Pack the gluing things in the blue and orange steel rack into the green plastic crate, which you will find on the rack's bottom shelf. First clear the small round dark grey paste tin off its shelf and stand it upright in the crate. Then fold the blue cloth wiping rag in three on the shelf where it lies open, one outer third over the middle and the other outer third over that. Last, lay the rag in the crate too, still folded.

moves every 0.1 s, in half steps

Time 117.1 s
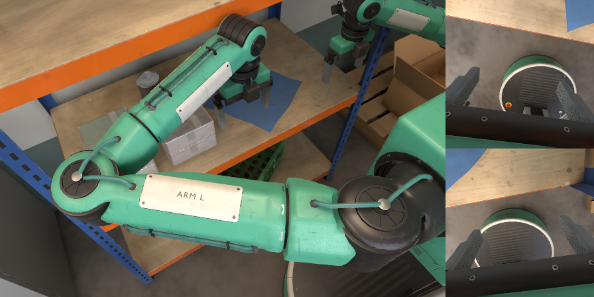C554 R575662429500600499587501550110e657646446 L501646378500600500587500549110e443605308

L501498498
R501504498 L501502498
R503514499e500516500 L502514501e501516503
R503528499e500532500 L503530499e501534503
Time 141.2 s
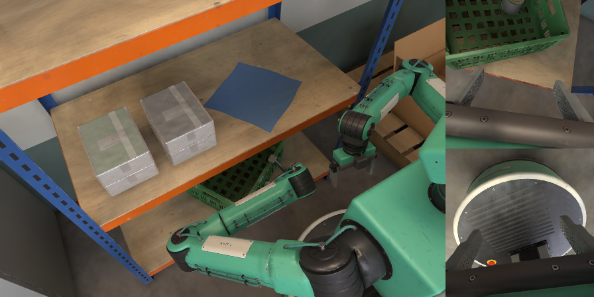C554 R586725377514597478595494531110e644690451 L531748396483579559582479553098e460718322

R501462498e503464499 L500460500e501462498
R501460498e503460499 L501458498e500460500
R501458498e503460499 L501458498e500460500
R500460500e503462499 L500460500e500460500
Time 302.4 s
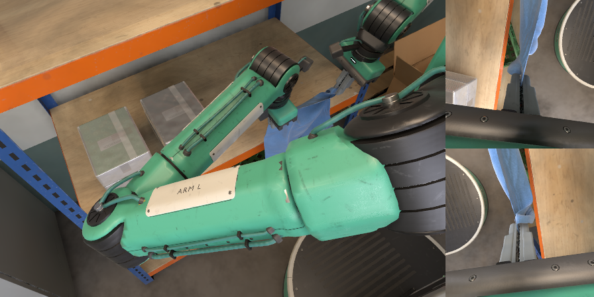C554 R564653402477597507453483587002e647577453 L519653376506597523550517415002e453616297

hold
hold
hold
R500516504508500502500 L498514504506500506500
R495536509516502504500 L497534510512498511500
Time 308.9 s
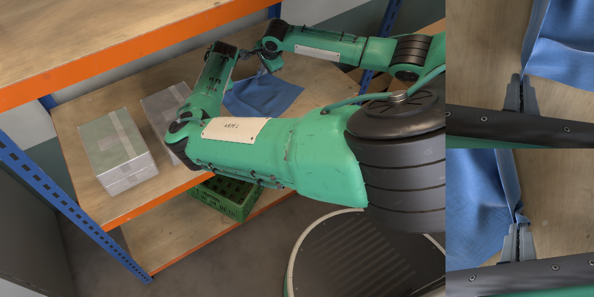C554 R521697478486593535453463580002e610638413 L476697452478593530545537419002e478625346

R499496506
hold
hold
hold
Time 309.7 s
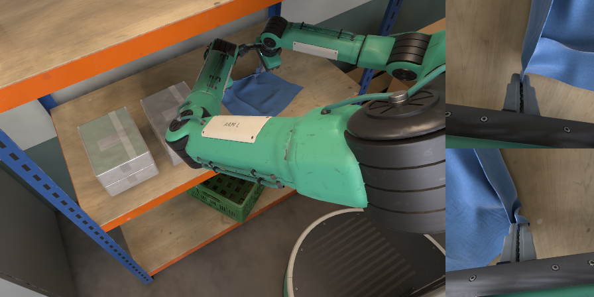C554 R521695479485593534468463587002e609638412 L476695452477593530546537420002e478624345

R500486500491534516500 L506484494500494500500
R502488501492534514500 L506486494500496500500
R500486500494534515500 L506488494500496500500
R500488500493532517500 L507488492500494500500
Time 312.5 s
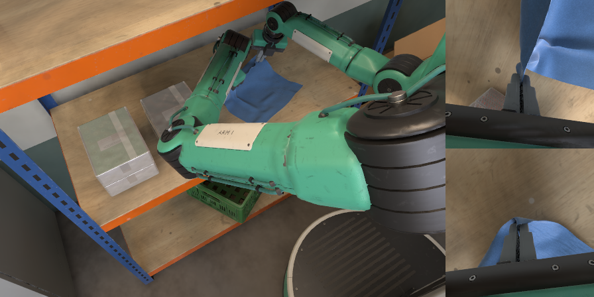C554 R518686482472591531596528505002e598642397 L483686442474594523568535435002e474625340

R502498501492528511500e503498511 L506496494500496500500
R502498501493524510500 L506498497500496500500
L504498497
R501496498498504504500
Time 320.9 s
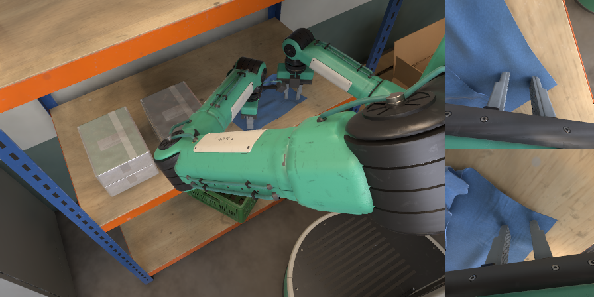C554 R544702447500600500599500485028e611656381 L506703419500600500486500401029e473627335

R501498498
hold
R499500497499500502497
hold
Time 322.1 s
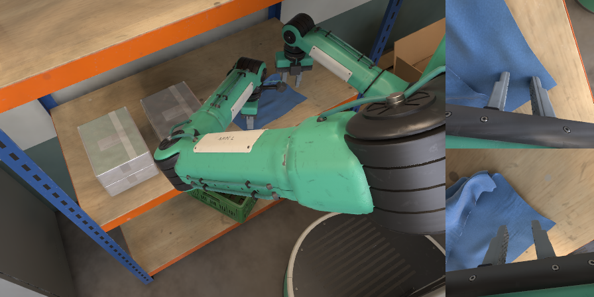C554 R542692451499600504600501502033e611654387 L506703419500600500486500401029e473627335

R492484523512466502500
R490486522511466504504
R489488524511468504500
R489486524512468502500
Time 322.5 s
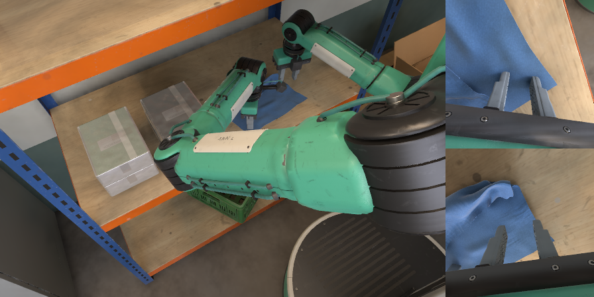C554 R540688457494599513596502529037e614654391 L506703419500600500486500401029e473627335

R489486521512468502500
R489488519511472504503
R491490516510478503500
R495492513506484501500
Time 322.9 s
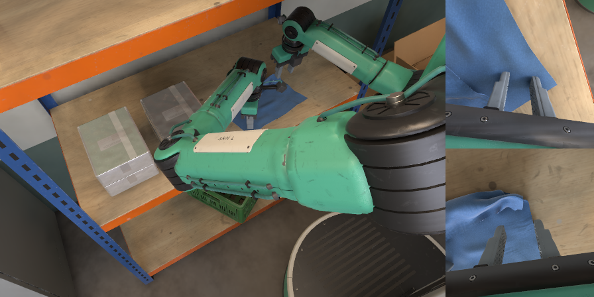C554 R538686461490598519588500547040e616653395 L506703419500600500486500401029e473627335

R499494506504490502500
hold
hold
hold
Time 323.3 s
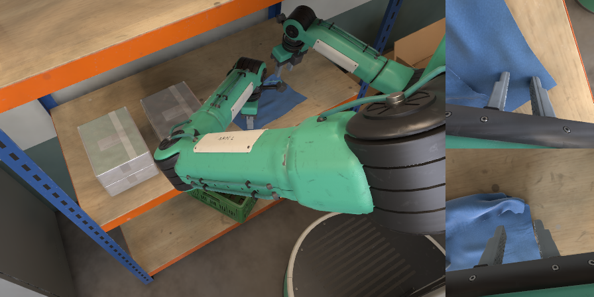C554 R537686462488597521585500552040e617653395 L506703419500600500486500401029e473627335

R485512494498500499495
R469528490496500498492
R466534491495500497500
R474534493
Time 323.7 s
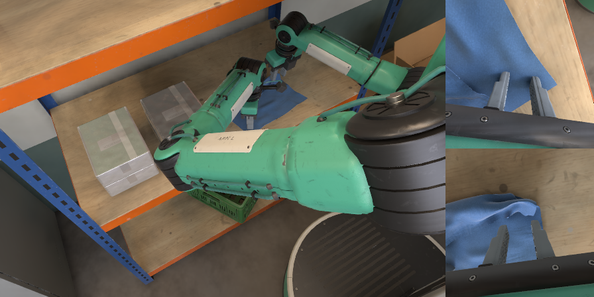C554 R532691461489598519585500552032e612651395 L506703419500600500486500401029e473627335

R484532496498500499500
R490532501
R494532503
R496530503
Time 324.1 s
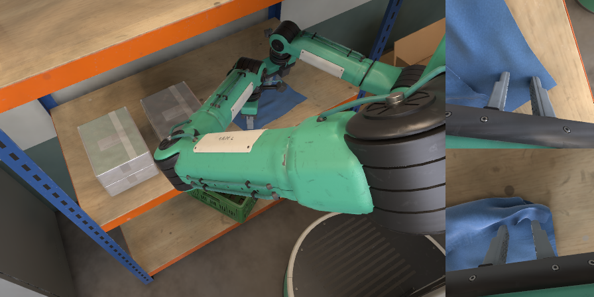C554 R529698461490598518585499552032e610650396 L506703419500600500486500401029e473627335

R500516500
hold
R503500499
hold
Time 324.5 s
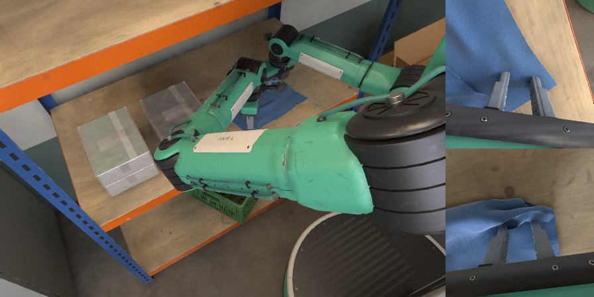C554 R529700461490598518585500552032e609650395 L506703419500600500486500401029e473627335

hold
R501496498500500500490
R501496498500500500490
R500498500500500500490
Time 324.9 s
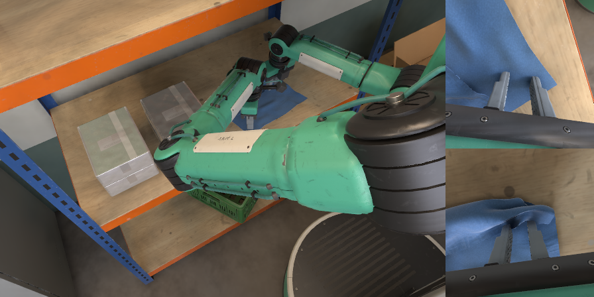C554 R529700461490598518585500552022e609650395 L506703419500600500486500401029e473627335

R502498501500500500490
R503498499500500500492
R503498499500500500494
hold
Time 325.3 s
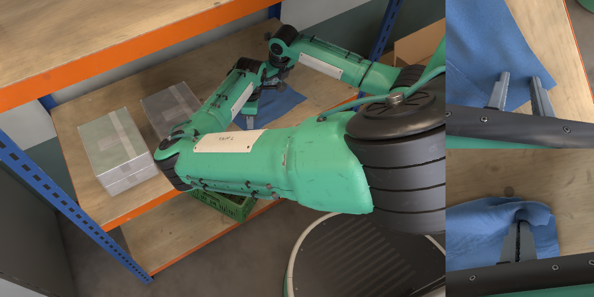C554 R529700461490598518585499552003e609650396 L506703419500600500486500401029e473627335

R501498498502500501495
hold
hold
hold
hold
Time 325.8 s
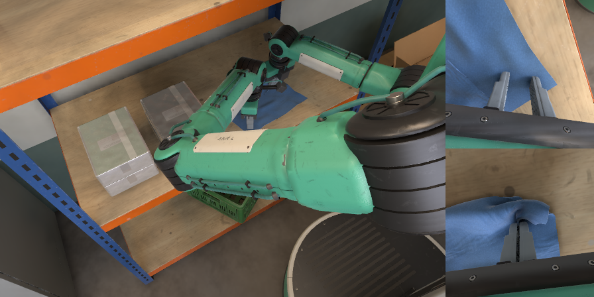C554 R529701461490598518585499552002e610650395 L506703419500600500486500401029e473627335

R502492501
R500474504
R498460508
R495454513
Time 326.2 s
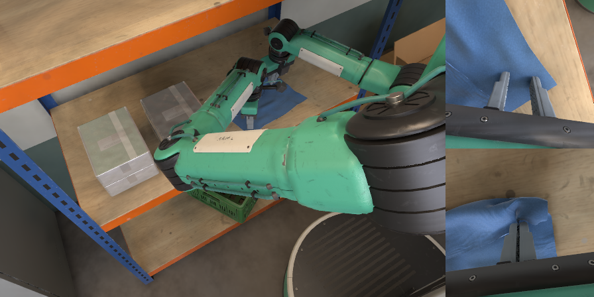C554 R528696462490598518585499552002e609649396 L506703419500600500486500401029e473627335

R490456518
R486458522498498499500
R485464524500496500500
R484464525500496500500
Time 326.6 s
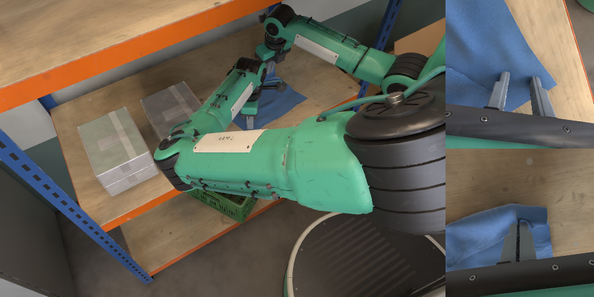C554 R525688467490598518585499553002e605644401 L506703419500600500486500401029e473627335

R489472521500496500500
R494484511
hold
hold
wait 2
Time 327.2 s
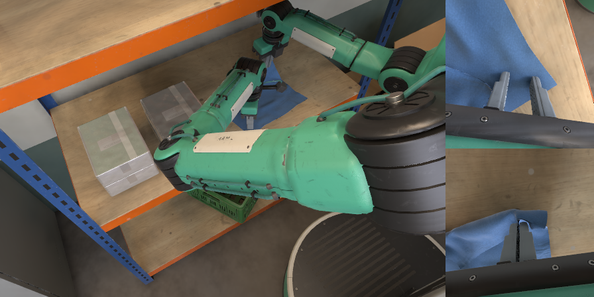C554 R524684470489598518584499555002e603641403 L506703419500600500486500401029e473627335

L500480504500492500500
L498462508500482500500
L495464513502472501500
L494478515500468500503
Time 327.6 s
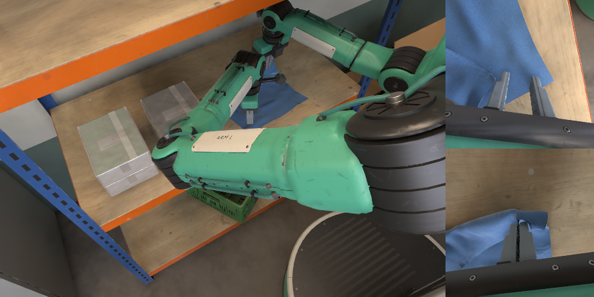C554 R524684470489598518584499555002e603641403 L506697420500600500498500400029e472626335

L495488518500466500500
L494492519500466500500
L496496520500466500500
L494496519500466500500
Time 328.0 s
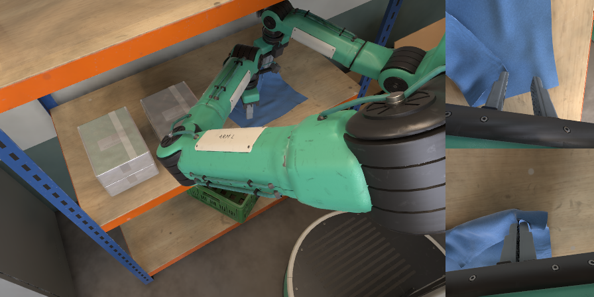C554 R524684470489598518584499555002e603642403 L504696424500600500520500402032e474627338

L497498514500470500500
L496502511500476500500
L497510510500484500500
L497518510499492502500
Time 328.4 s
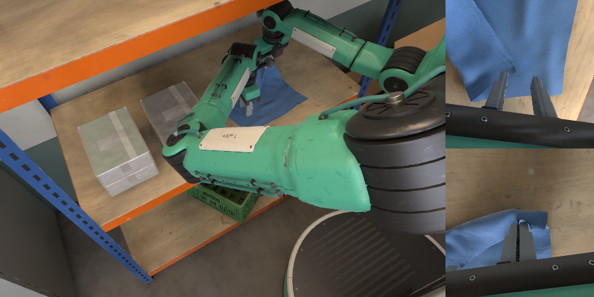C554 R524684470489598518584499555002e603642403 L503697428500600500541500409032e477628340

L498524508500496500500
L500526504
L500518500502498501500
hold
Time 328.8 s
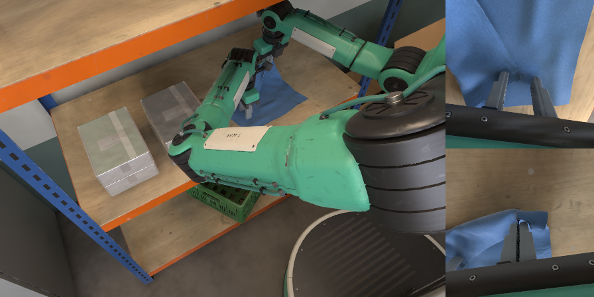C554 R524684470489598518584499555002e603642403 L502702429500600500543500410032e479630341

hold
hold
L501498503500500500491
L499498506500500500481
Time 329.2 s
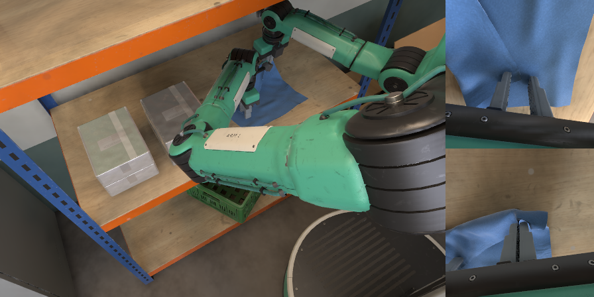C554 R524684470489598518584499555002e603642403 L502702429500600500543500410015e479630341

L498496508
L498496508500500500493
L497498510500500500493
L496498511500500500495
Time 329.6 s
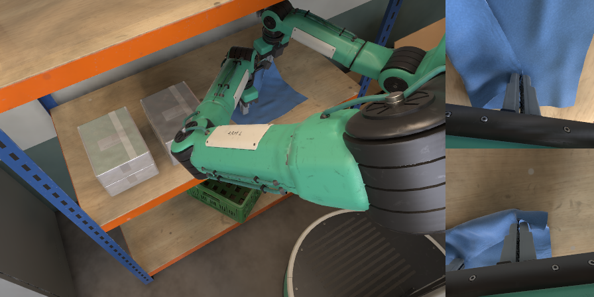C554 R524684470489598518584499555002e603642403 L501702431500600500543500410001e480629342

hold
L497494501
L496482500
L489468503
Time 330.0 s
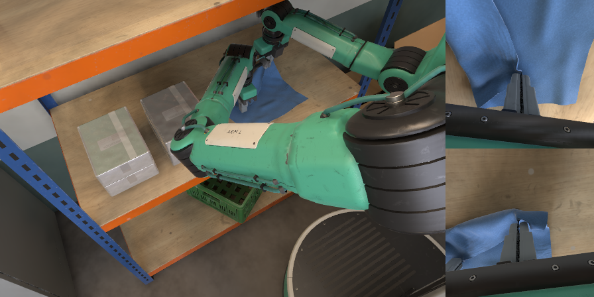C554 R524684470489598518584499555002e603642403 L500700432500600500543500410001e480629343

L488462505
L489466503
L495478502
hold
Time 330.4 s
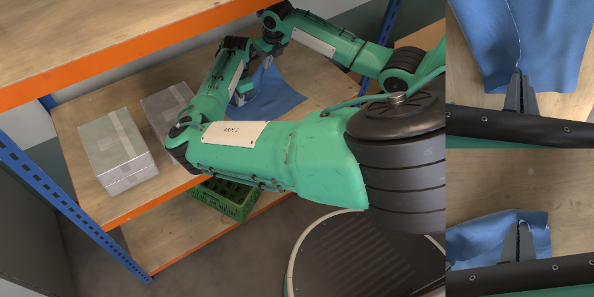C554 R524684470489598518584499555002e603642403 L498694433500600500543500410001e478626343

hold
hold
R495498497502498501500 L485482503503498504500
R486498497505498503500 L466466511506496506500
R479500500508498502500 L454460518509494505500
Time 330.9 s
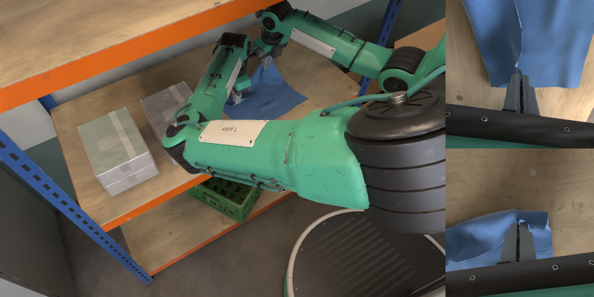C554 R522684469489598519583499556002e603641403 L494691434498600502544503410001e476624343

R477504508508496502500 L451466523511492504500
R476508519511494506500 L451478532512492507500
R477514531516494509500 L449490539514492508500e498484512
R476524539520494509500 L456502540516494509500
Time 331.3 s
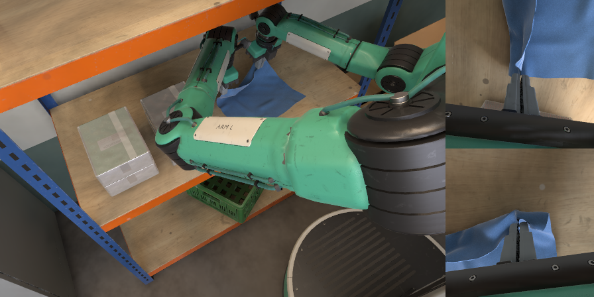C554 R517687473485595526581497558002e601639404 L484687441494599511549513414001e474621344

R476532544520494509500 L462512536516496509500
R479532539517494507500 L474516531514496508500
R483524532512496507500 L484516525511496506500
R490512518 L492508514
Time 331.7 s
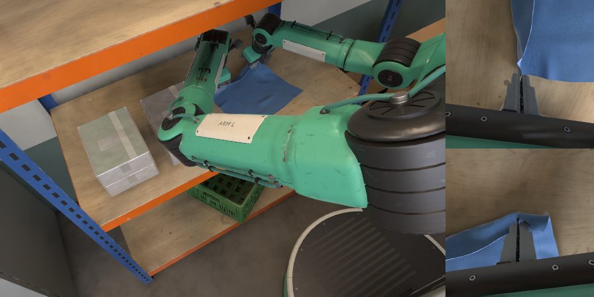C554 R512693482479590537579494560002e598636406 L477690448489597520551523417001e476621346

L498502504
L500496500502500501500
R503498499
hold
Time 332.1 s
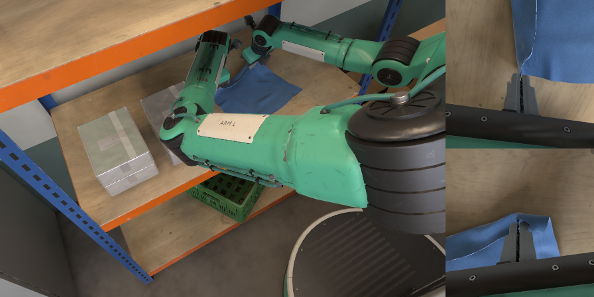C554 R511694483478590538579494560002e598636406 L476690449488597521550524417001e476622346

hold
hold
R503496499500498500518
hold
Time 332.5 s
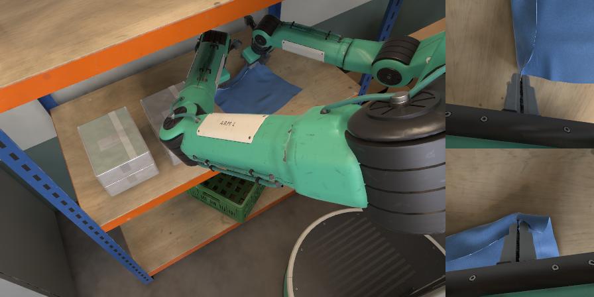C554 R511694483478590538579494561012e598635406 L476690449488597521550524417001e476622346

hold
hold
R504498497
R506494494
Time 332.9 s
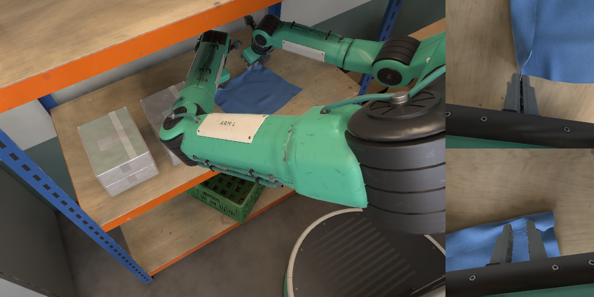C554 R511694483478590537579494561020e598636406 L476690449488597521550524417001e476622346

R509488491500502500510 L503498499
R511478492
R515470492496500498506
R515464494
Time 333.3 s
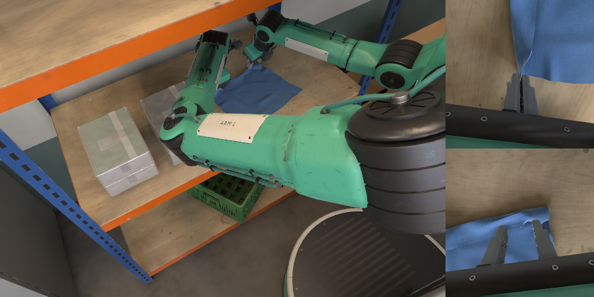C554 R514689481479591536579494561036e600638405 L477690449488597521550524417001e476622346

R513464493496500498500
R509476496
R505488498
hold
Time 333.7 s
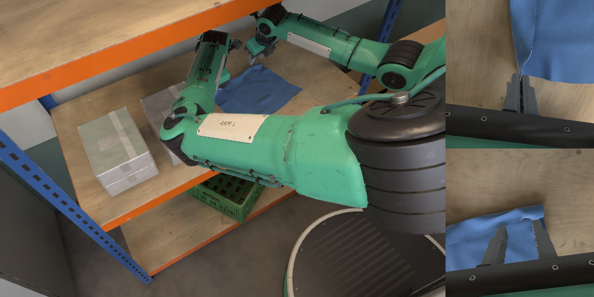C554 R515685481480591535579494561036e602639406 L477691449488597521550524417001e476622346

hold
R517514507496502500503
R531530514490506497504
R536538517490508497500
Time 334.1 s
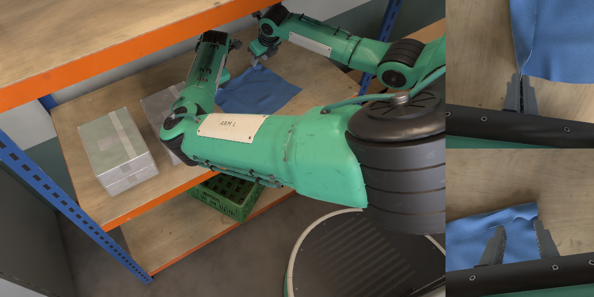C554 R519690483482593532581495559040e602638407 L477690449488597521550524417001e476622346

R526534514492506498500
R517534511
R506530510
R501530507
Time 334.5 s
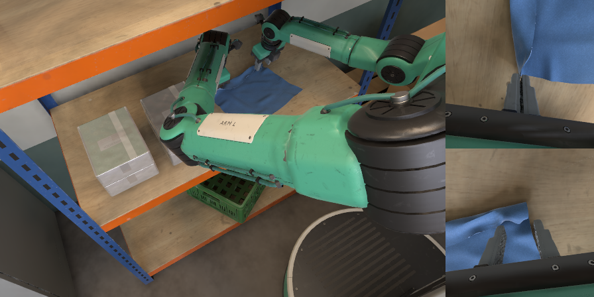C554 R521697486483594530582497557040e602637408 L477690449488597521550524417001e476622346

R499526506
R501514503
hold
hold
hold
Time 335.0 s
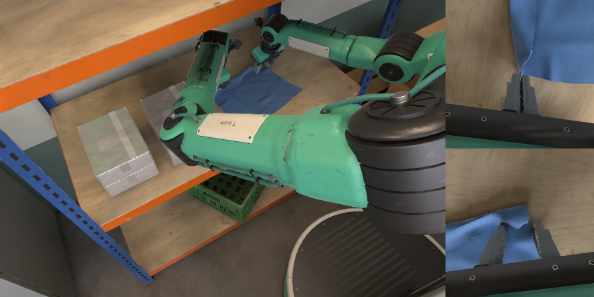C554 R521700486483594530582497557040e600635409 L477691449488597521550524417001e476622346

L501498498
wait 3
R499496497500500500488
R497496494500500500475
R495496493
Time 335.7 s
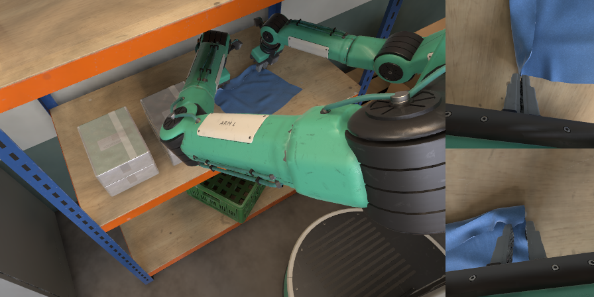C554 R521700486483594530582496557015e600635409 L477691449488597521550524417001e476622346

R495498493500500500493
R492498493500500500493
R493498492
R497498494
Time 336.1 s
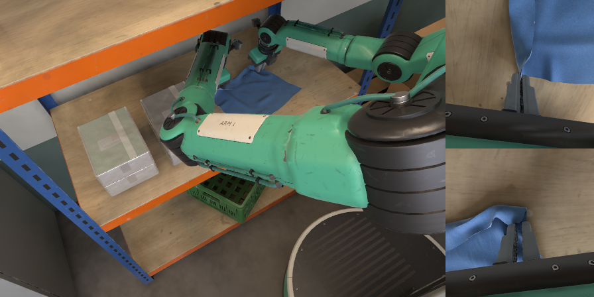C554 R519700485483594530582496557008e599634408 L477691449488597521550524417001e476622346

R500496496
R500486500
R499474502500498500500
R499466502500496500495
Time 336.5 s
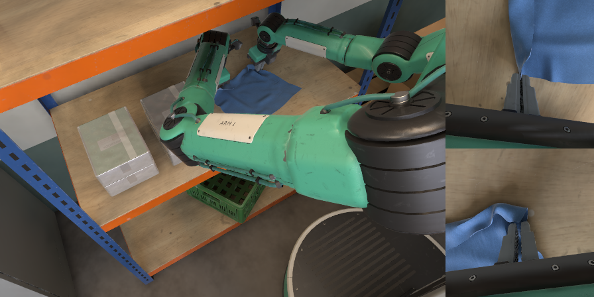C554 R518698485483594530582496558005e599634409 L476691449488597521550524417001e476622346

R499466502
R499468502500498500500
R499470502501496498500
R502480501
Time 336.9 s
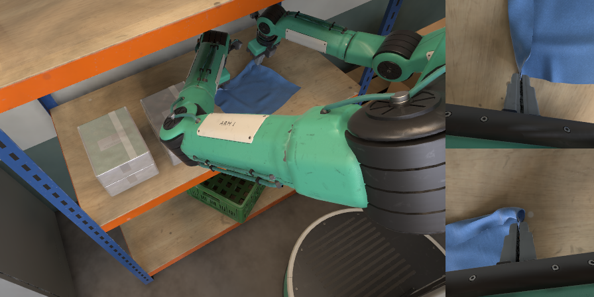C554 R518691485483594529580496560002e599634409 L477691449488597521550524417001e476622346

R502492501
hold
hold
R507510504
